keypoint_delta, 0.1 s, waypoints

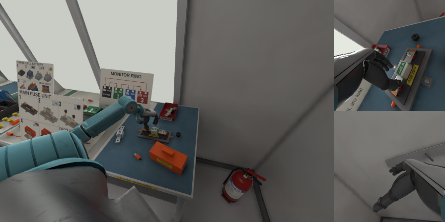R 543 204 37, 36 44 82, 91 1 -40, 96, tips 15 -12 123, 21 106 124, 4 106 125. L -92 504 507, 1 100 0, -70 0 -72, 44, tips 21 -15 125, 21 -74 125, 4 -74 125. Base. Head 44 38. Camera 562, 0 61 79, 100 0 0

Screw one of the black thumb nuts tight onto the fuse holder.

R500500500 L488501499496500497504500502t488500499i500499500m500500500 B500500500 E496500
